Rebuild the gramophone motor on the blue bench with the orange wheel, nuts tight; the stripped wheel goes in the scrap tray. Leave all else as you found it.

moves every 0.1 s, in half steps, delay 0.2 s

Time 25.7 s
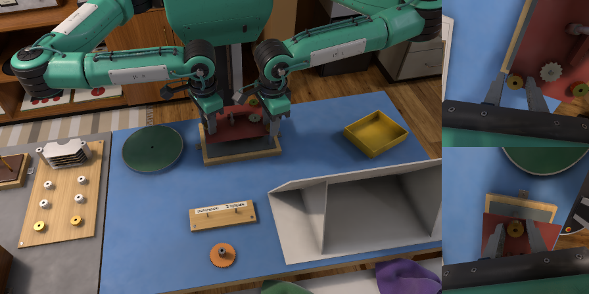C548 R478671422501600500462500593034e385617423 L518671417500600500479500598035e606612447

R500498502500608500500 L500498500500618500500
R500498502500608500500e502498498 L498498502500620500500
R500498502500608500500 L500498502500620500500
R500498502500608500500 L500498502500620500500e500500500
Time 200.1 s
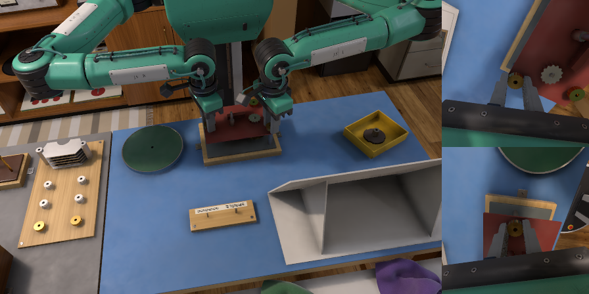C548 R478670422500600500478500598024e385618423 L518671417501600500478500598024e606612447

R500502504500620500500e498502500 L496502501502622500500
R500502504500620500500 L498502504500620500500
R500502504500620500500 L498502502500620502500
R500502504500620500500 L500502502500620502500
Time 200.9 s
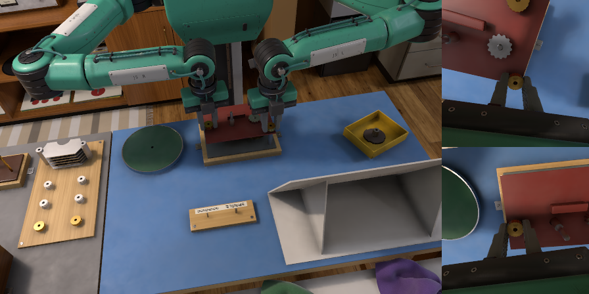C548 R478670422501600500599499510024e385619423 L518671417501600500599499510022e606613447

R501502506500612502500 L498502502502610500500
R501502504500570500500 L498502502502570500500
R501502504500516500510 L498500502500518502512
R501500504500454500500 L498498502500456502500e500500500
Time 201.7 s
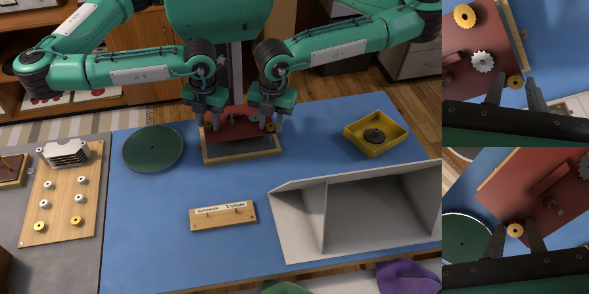C548 R478670422500600500596500471034e385619423 L518671417500600500596500470034e606613447

R500498502502382500500e498496500 L500498502500382500500e500500500
R500498502502382500500 L500500502500380498500
R498498502500380500500 L500500502498380498500
R500498502500380500500 L500500502498382500500e500498500
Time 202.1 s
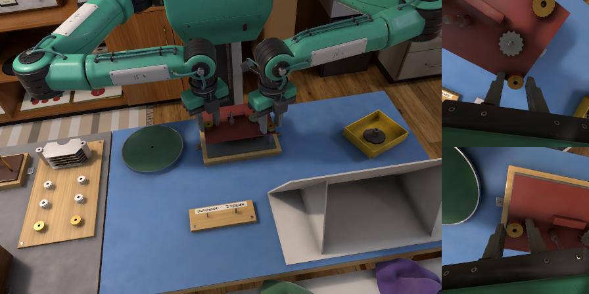C548 R478670422500600500583500556034e385619423 L518670417500600500583500556034e606613447

R500498502500382500500 L500498502500382500500
R500498502500382500500 L500498504500380500500
R500500502502380500500e500496500 L500498504500380500500e498496500
R500500502502380500500 L500498502500380500500
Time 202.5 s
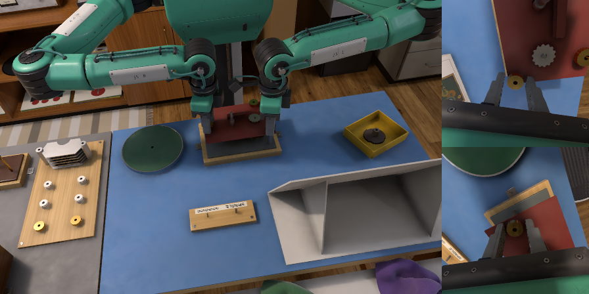C548 R478670422500600500496500600034e385619423 L518671417500600500496500600034e606612447

R500498502500380500500 L500498502500380500500
R500498502500380498500 L500498502500382500500
R500498500500380498500e500498500 L500498502500382500500e496496498
R500498500500382500500 L500498502500382500500
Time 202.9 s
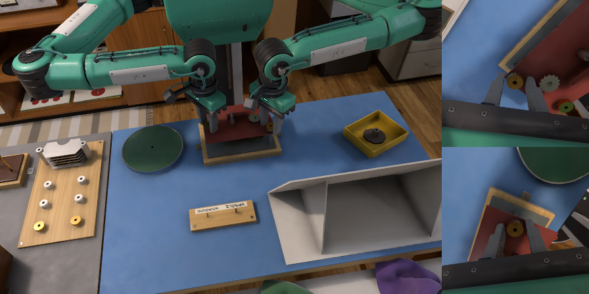C548 R478670422500600500419500559034e385619423 L518670417500600500419500559034e606612447

R500498502500382500500 L500498502500380500500
R500500504500382500500 L502500502500380500500e500500500
R500498502500388500500 L500498502498388500500
R500498502500430500500 L500498504498430500500
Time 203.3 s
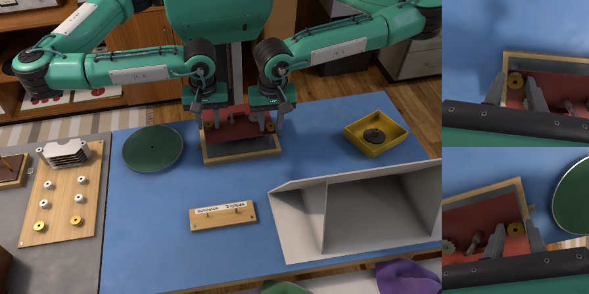C548 R478670422500600500401500485034e385618423 L518670417500600500401500485034e606611447

R500500502500482500466 L500500504500484500466
R500498502500546500500 L500498502500546500500
R500498502500596500500e500498500 L500498502500594500500e500500500
R500498502498616500500 L500498500500616500500
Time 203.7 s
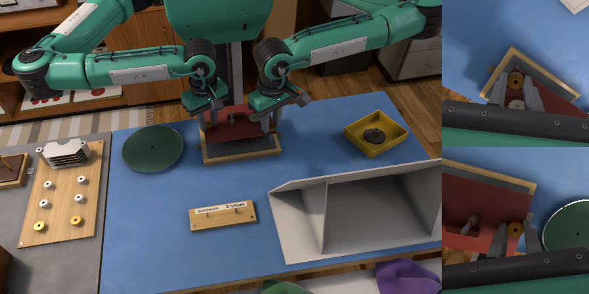C548 R478670422500600500413500451023e385618423 L518671417500600500413500452024e606611447

R500498502498620500500 L500498500500620500500
R500498502500620500500e498500500 L500498500500620500500e496504498
R500498502500620500500 L498498500500620500500
R500498502498620500500 L498498500500620500500e496498498
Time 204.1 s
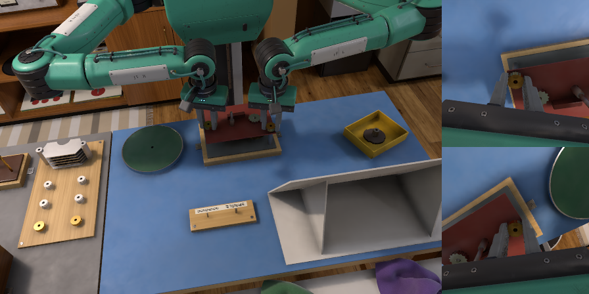C548 R478670422500600501410500544022e385618423 L518671417500600500410500544024e606612447

R500498502498620500500 L498498502500620500500
R500498502498618500500 L498498502500620500500
R500498502498618500500e500498500 L496498501500620500500
R500498502498620502500 L496498501500618500500
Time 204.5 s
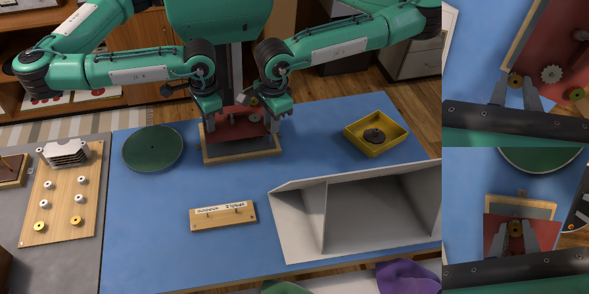C548 R478670422501600500468500595022e385619423 L518671417501600500468500595024e606611447

R500498504500620502500 L496498501502618500500
R500498504500620500500e502502498 L496498503502620500500
R500498504498618500500 L496498503500620500500e496502498
R500498504498618500500 L498498504502620502500
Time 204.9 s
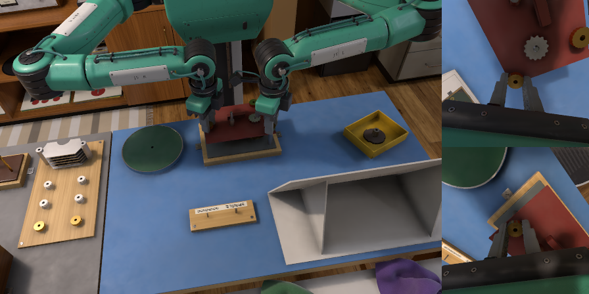C548 R478670422500600501554499584022e385619423 L518671417501600500554500584024e606612447

R500498504498620500500 L498498504502620500500
R500498504500620500500e502506498 L498498504500620500500e498502498
R500498504500620500500 L498498504500620500500
R500498504500620500500 L498498504500620500500
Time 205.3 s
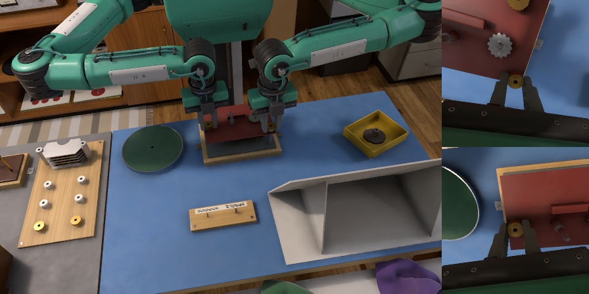C548 R478670422501600500599499510022e385618423 L518671417501600500599499510024e606613447

R500498504500610500500 L500498504502612500500e502500500
R500496504500570502500 L500496504502570500500
R500492504 L500492504500524500500
hold
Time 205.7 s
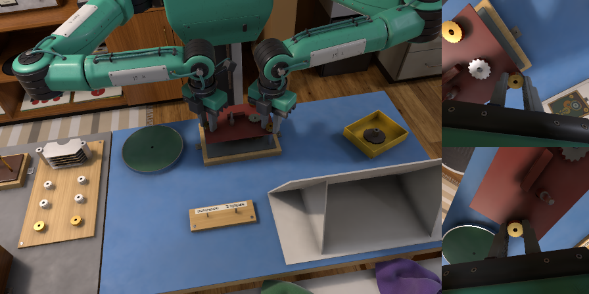C548 R478670422501600500573500432022e385619423 L517671417501600500573499431024e606613447

R500492504500500500500
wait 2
R501494504500450500512 L500496504500454500510
R501498504500400500500 L501498504500410500500
R500498504500382500500e502496500 L501498504500394500500e498500500
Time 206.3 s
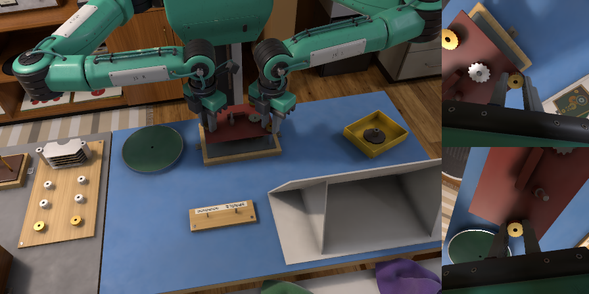C548 R478670422501600500572500430022e385619423 L517671417501600500572499430024e606613447

R498502502502382500500 L500502502500392500500
R500500500502380500500 L500500500500390500500
R500500500500380500500 L500500500500392500500e502502500
R500498502500380500500 L500498502500392500500
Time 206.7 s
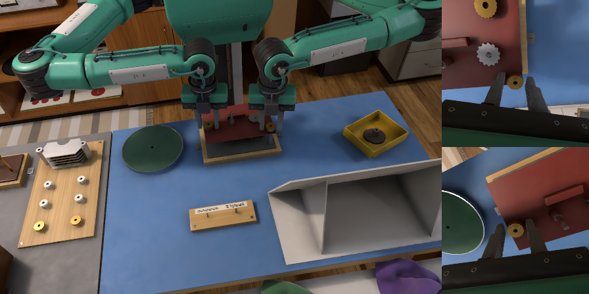C548 R478670422500600500600500504034e385619423 L518670417501600500600499496034e606613447

R500498502500380500500 L500498504500390500500e500494500
R500500502500382500500 L500500504500392500500
R500498502500380500500 L500498502498392498500
R500498502500380500500e498492500 L500498502500392498500
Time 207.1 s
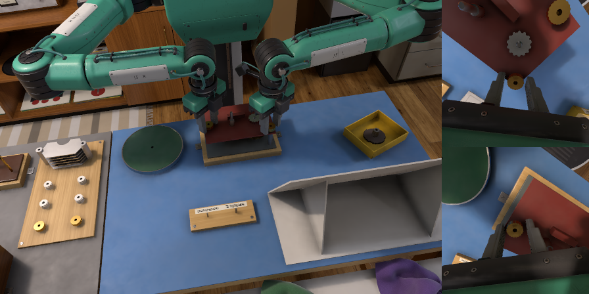C548 R478670422500600500559500581034e385619423 L518671417500600500571500571034e606612447

R500498502500382500500 L500498502500392500500
R500498502500382500500 L500498502500392500500e500496500
R500500502500380500500 L500498502498392500500
R500498502500380500500 L500498502498392500500
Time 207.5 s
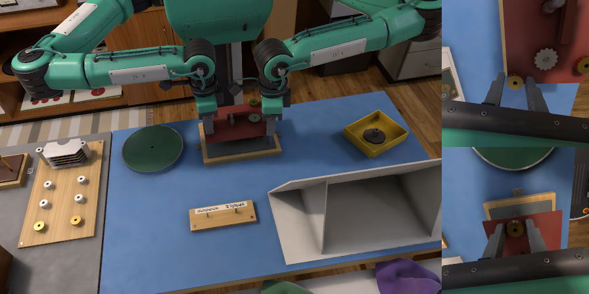C548 R478670422500600500463500593034e385618423 L518671417500600500487500599034e606612447

R500498502500380500500 L500498502500392500500
R500498502500380500500e500498500 L500498502500390500500e496498498
R500498500500382500500 L500498502500390500500
R500498502500382500500 L500498504500392500500
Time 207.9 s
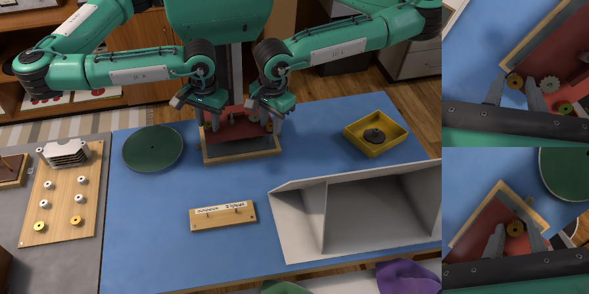C548 R478670422500600500404500529034e385619423 L518671417501600500419501559034e606612447

R500500502502388500500 L500500504500392500500e500496500
R500498502500430500500 L500498502498392500500
R500498502500484500466 L500496502500400500500
R500498502500546500500e498494500 L500498502500438500500
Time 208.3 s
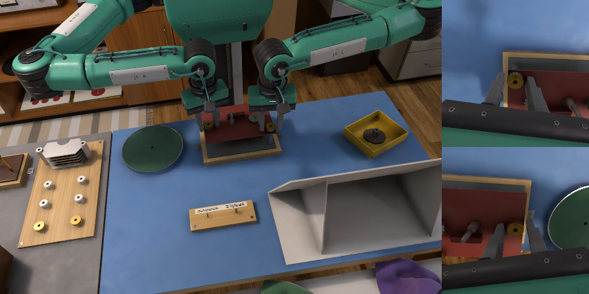C548 R478671422500600501414500449034e385619423 L518671417501600500402501481034e606611447

R500498502500594500500 L500498502500486500466
R500498502498616500500 L500498502500546500500
R500498502498620500500 L500498502500594500500e502500500
R500498502500620500500 L500498502500616500500
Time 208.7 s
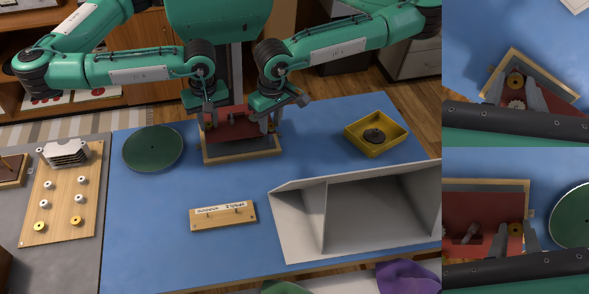C548 R478670422500600501402500479024e385618423 L518671417501600500415501448028e606611447

R500498502500620500500e500498500 L500498502500620500500
R500498502498620500500 L500498502500620500500
R500498502498618502500 L498498502500620500500
R500498502500618502500 L498498502502620500500e496504498
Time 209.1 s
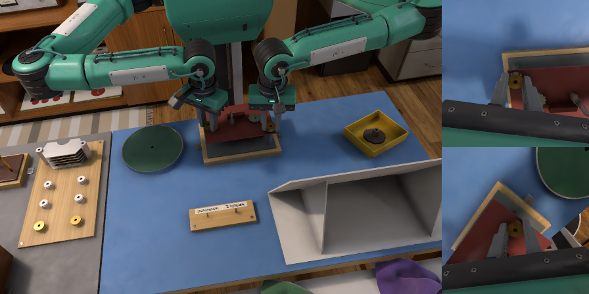C548 R478671422501600501423500563024e385618423 L518671417501600500403501523022e606611447

R500498502500620500500e500502500 L498498502502618500500
R500498502498620500500 L498498502500618502500
R500498504498620500500e500500500 L496498501500620502500
R500498504498620500500 L496498501502620500500
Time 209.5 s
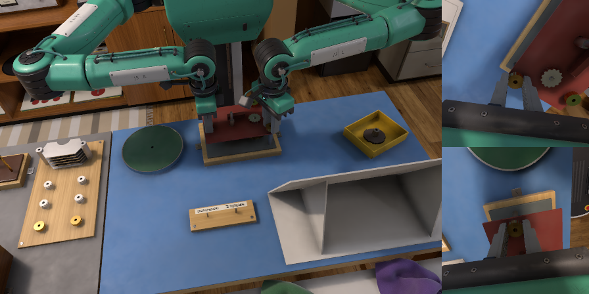C548 R478671422500600500501500600024e385619423 L518671417501600500457500590022e606612447

R500498504498618500500e500500500 L496498501500620500500
R500498504498618500500 L496498501500620502500
R500498504500620500500e506498499 L498498504502618500500
R500498504500620502500 L498498504500620500500e500502500
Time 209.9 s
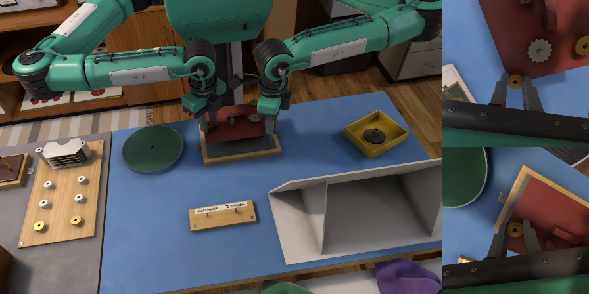C548 R478671422501600500585499553024e385619424 L518671417501600500554500584022e606612447

R500498504500620502500 L498498504502620500500
R500498504500620500500 L498498504502620500500
R500498504498610502500 L498498504500620500500e496500498
R500498504500570502500 L498498504500620500500
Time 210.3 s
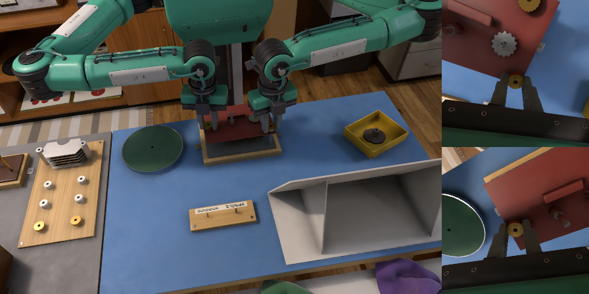C548 R478671422501600500597500477024e385619423 L518671417501600500598499521022e606613447

R500498504500516500510 L500498504502610500500
R500498504500454500500 L500498504502570500500
R500498504500406500500e500498500 L500498502500518500512
R500498502502384500500 L500498502500454500500e502498500
